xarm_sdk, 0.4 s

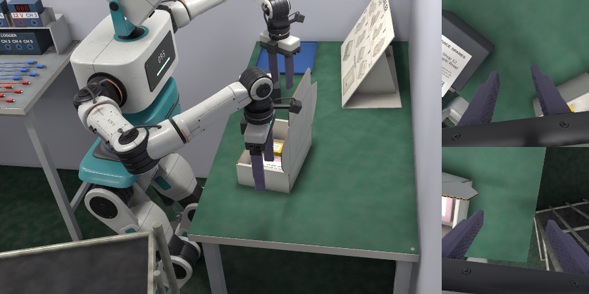R 506 -273 190, 0 1 -100, 3 -100 -1, 100. L 442 229 132, 0 -1 -100, 87 -49 0, 51. Base. Camera 814 -1303 1118, -29 73 -61, 95 28 -12
right.set_servo_cartesian([506.1, -273.3, 189.7, -179.7, 0.0, 1.7])
right.set_gripper_position(662)
left.set_servo_cartesian([442.3, 229.1, 132.1, 179.8, 0.3, 60.8])
left.set_gripper_position(341)
base.move(0.0, 0.0, 0.0)

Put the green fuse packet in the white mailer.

right.set_servo_cartesian([505.9, -273.5, 189.7, -179.9, -0.1, 1.6])
left.set_servo_cartesian([423.5, 356.2, 131.7, 180.4, -1.8, 97.3])
